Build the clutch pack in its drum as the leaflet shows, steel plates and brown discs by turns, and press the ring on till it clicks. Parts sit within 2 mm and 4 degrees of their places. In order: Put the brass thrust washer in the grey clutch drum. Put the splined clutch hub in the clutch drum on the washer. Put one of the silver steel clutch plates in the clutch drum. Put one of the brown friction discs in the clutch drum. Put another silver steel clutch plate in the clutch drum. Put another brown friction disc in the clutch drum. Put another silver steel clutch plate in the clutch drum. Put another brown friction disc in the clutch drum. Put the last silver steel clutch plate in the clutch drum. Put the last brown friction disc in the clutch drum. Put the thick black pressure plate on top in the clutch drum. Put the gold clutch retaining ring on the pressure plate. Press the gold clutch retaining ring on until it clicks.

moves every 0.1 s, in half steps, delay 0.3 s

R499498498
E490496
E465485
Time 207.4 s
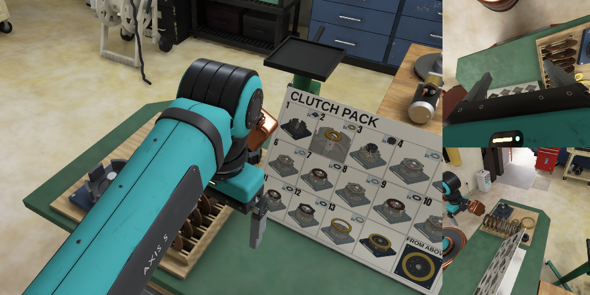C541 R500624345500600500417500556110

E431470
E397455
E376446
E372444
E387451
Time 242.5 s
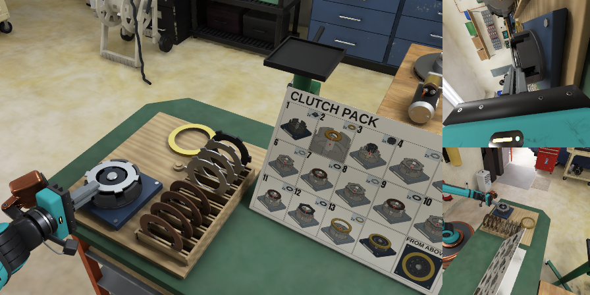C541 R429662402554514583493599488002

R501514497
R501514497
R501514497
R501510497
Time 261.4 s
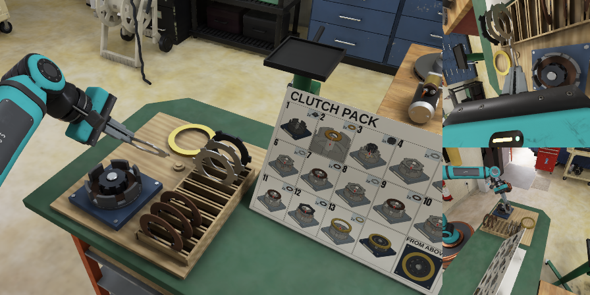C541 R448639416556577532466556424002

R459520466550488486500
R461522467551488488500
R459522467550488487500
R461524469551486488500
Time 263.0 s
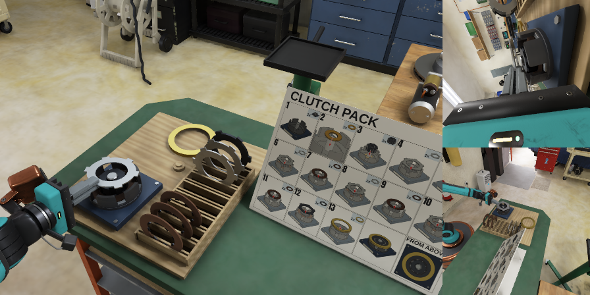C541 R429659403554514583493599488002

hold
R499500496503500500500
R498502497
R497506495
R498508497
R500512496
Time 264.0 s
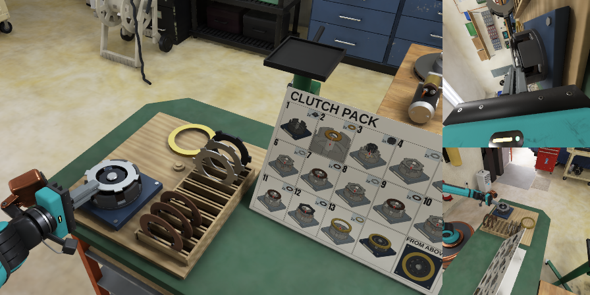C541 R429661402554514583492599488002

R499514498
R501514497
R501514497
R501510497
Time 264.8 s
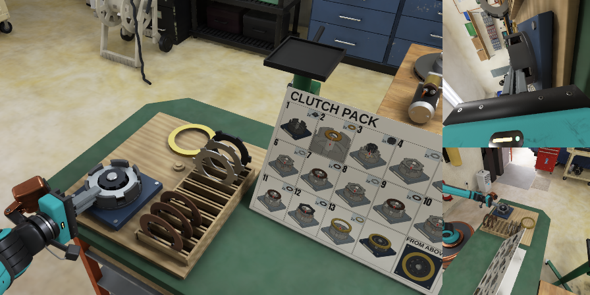C541 R429666402554514583492599489002

R501498497501500502510
R501498497500500500506
hold
hold
R494496490
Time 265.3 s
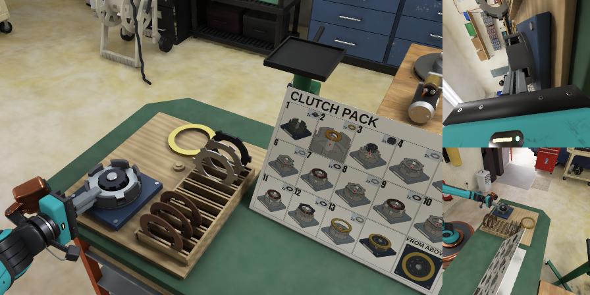C541 R429666402554514583492599488009

R484494475
R475484461498500501500
R471472454493500504500
R479454461484500508508
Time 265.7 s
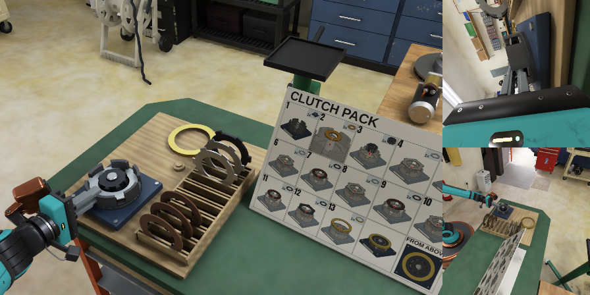C541 R429667402554514583492599488007

R494438473473502513500
R513432487464502517500
R530436492457504521500
R542448488458502528500
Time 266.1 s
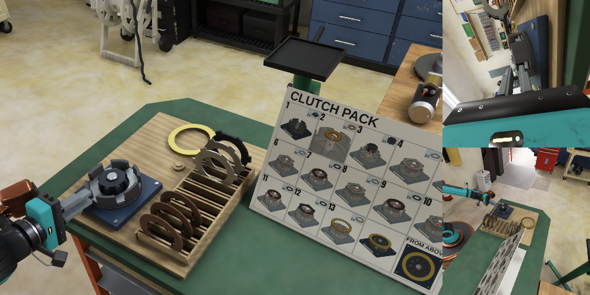C541 R425662396554519582490598484015

R554460494454502522500
R560470493452502522500
R565478491452502522500
R567482491453504522500
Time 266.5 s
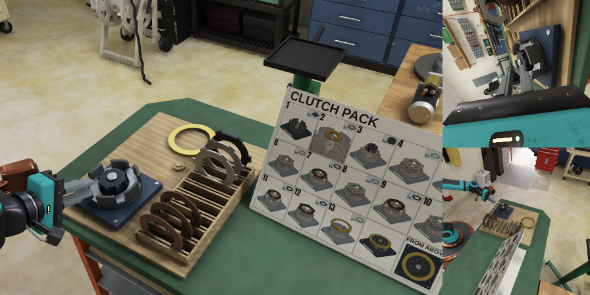C541 R430654395552542574480591463015

R567484490453504521500
R566484492451504523500
R567484493451502523500
R567484493451502524500
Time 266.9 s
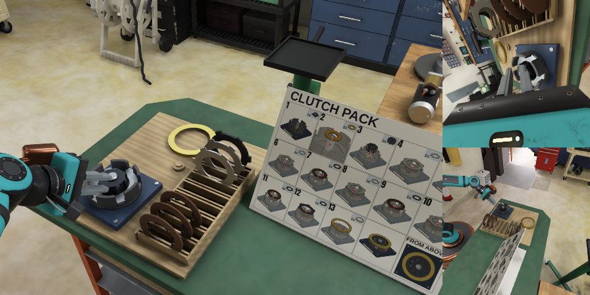C541 R440650394547564560469576443015

R568484491453504521500
R568484491453504521500
R568484491453504522500
R571484491453504522500
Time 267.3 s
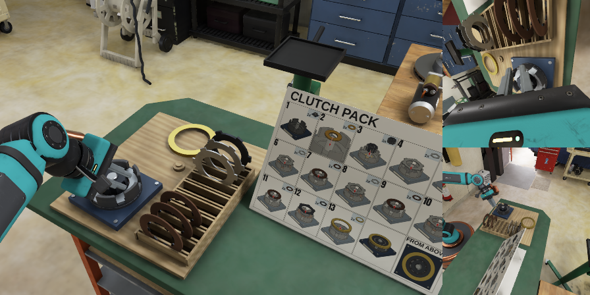C541 R450648393539583541461555426015

R571484491452504520500
R571488491454504520500
R566492490456504519500
R560506491463504516500
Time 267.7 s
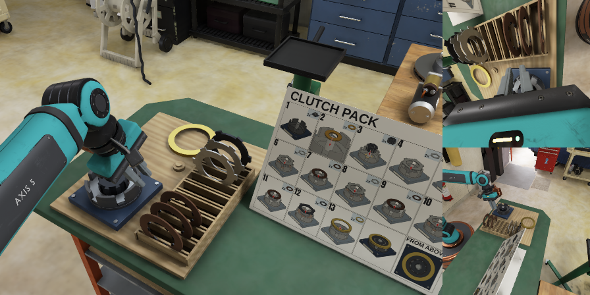C541 R461646392529594518454530416015

R548524490470504512500
R536536491481502507500
R521538492
R511528495
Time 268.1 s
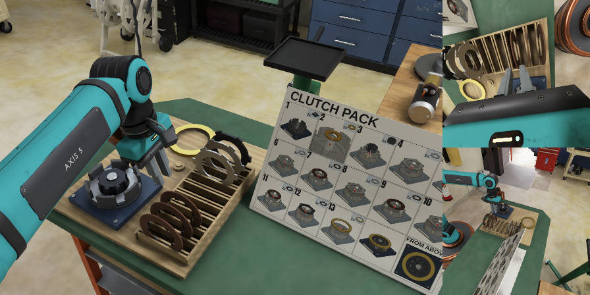C541 R471646391519598497451507413015

hold
hold
hold
hold
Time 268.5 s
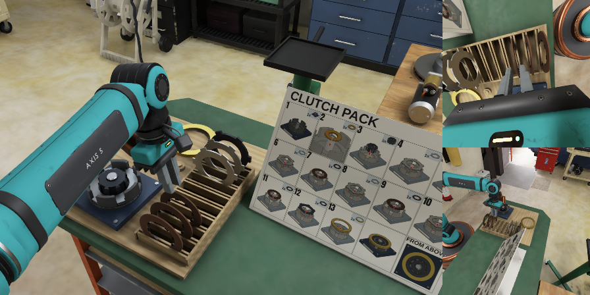C541 R474651390517598491451500413015

hold
R502510495
R504522494
R505530493
R504526494
R503516496500502500500
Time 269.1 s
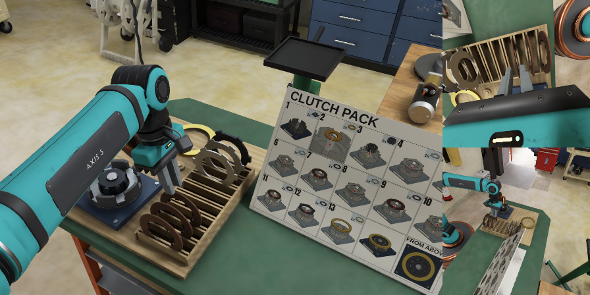C541 R474652390517598491451500413015

hold
hold
hold
R501498497500500500485
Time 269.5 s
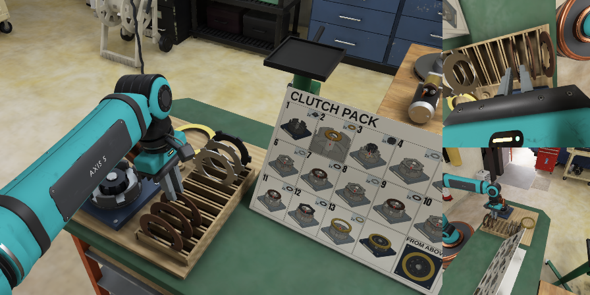C541 R475656390517598490451500413015

hold
hold
hold
R499492498
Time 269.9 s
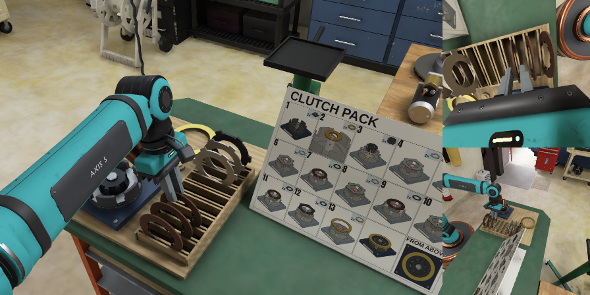C541 R475657390517598490450500413007

R499472498
R496448500
R473426514
R445414528
R415416545
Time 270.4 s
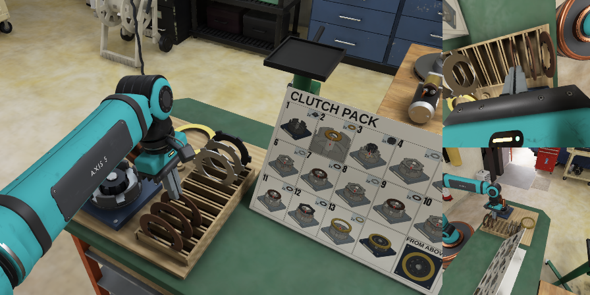C541 R475656390517598490450500413002

R397422554502500499500
R393436554511498495500
R397452545522498491500
R413470528535496485500
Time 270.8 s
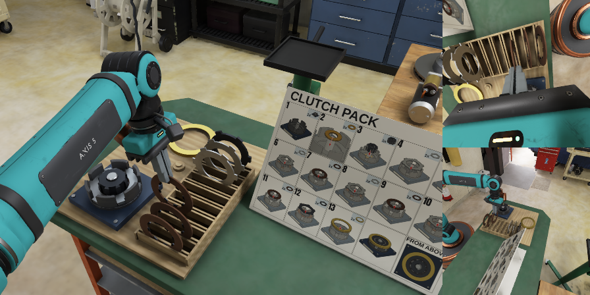C541 R469644393517598490450500413002

R433486513544496480500
R450500502549496478500
R459508498551496477500
R464512495551496477500
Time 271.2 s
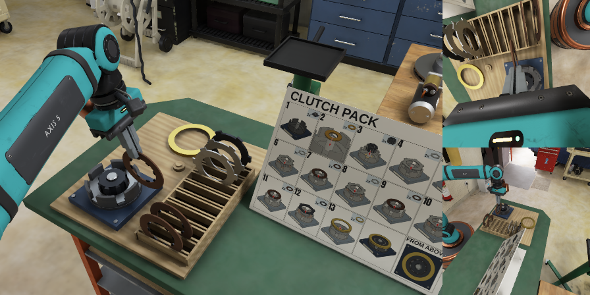C541 R453637401521598498451509413002

R466514494551496478500
R469516495551496478500
R471518494552494478500
R469520495551494476500
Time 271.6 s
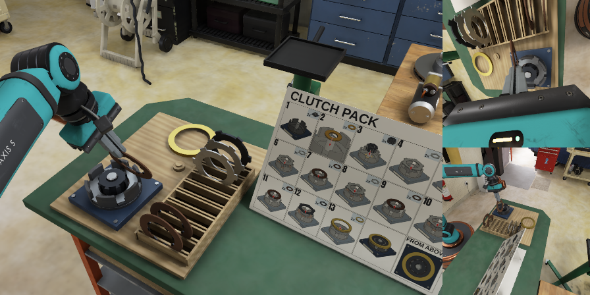C541 R446637402533592523455536418002

R469520495551494477500
R470522496551496477500
R471522498551496477500
R471524499551496476500
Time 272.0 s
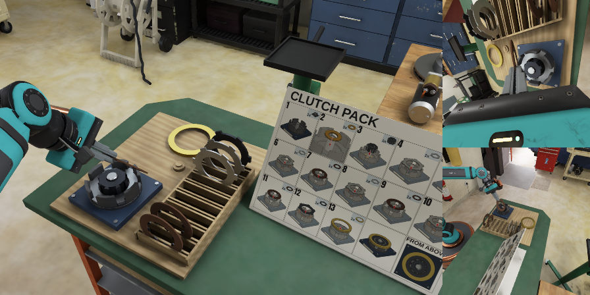C541 R441640402542578546462561430002

R470526500551494476500
R470528502551494477500
R471528503549494477500
R472534503547494477500
